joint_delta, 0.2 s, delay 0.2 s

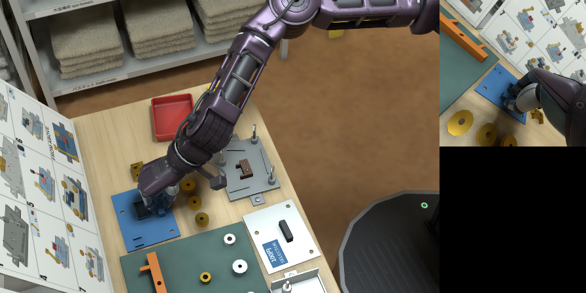R joints 99 19 -117 66 69 -47 65, 684 -85 869, 7 0 -100, 100 -5 7, 1, tips 13 28 104, 15 47 106, 6 37 53, -9 35 47, -18 34 43. Torso joints 568. Base. Camera 766 552 1923, -18 -56 -81, -94 34 -3

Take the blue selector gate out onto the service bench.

R500500500500500500500509t500492500i498509500m500499502r500499501l500499500 B500500500
